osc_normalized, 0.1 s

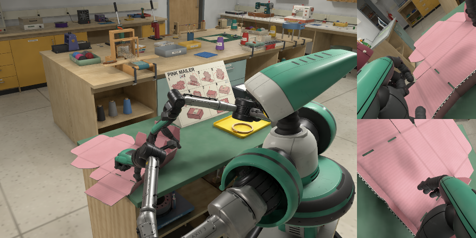R 544 -25 87, -27 -9 -96, 92 28 -28, 96, tips 15 -16 121, 21 108 123, 4 109 124, -12 109 121, -28 107 100. L 534 190 94, 29 -7 -96, -94 19 -30, 29, tips 16 -17 107, 16 -77 108, 6 -43 74, -10 -40 66, -21 -39 60. Base. Camera -133 835 734, 52 -74 -43, -82 -58 0

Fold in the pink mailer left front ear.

[0.016, 0.000, -0.080, -0.012, 0.020, -0.001, -1.00, 0.000, -0.020, 0.006, 0.000, 0.030, -0.008, 0.000, 0.016, -0.006, 0.000, 0.000, 0.000, 0.000, 0.000, 0.000, 0.000, 0.000, 0.000, 0.000, 0.000, 0.000, 0.40, 0.000, 0.000, 0.000, 0.000, 0.000, 0.000, 0.000, 0.000, 0.000, 0.000, 0.000, 0.000, 0.000, 0.000, 0.000, 0.000, 0.000, 0.000]
